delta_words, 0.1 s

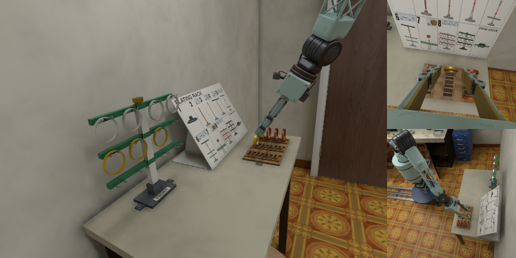R 265 303 809, -45 85 28, 53 0 85, 70. Camera 404, -3 33 94, 99 10 0

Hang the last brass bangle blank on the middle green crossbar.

R left 3 down 23 away 2 tipaway 0
